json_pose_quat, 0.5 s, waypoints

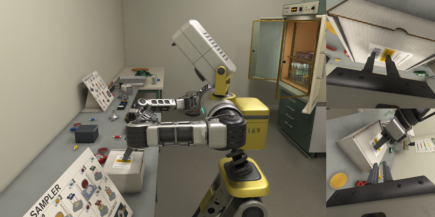R 446 -210 166, 24 88 -42, 10 40 91, 13. L 443 -79 106, 50 0 -86, 0 100 0, 30. Base. Camera 253 1045 687, 2 -95 -30, -100 -1 -1
{"right": {"position": [0.446, -0.210, 0.166], "rotation": [0.074, 0.110, 0.835, 0.534], "gripper": 0.013}, "left": {"position": [0.443, -0.079, 0.106], "rotation": [0.261, -0.002, 0.965, 0.001], "gripper": 0.030}, "base": [0.000, 0.000, 0.000]}

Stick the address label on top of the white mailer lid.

{"right": {"position": [0.447, -0.210, 0.165], "rotation": [0.072, 0.106, 0.836, 0.533], "gripper": 0.066}, "left": {"position": [0.427, -0.063, 0.148], "rotation": [0.260, 0.000, 0.966, 0.004], "gripper": 0.064}}
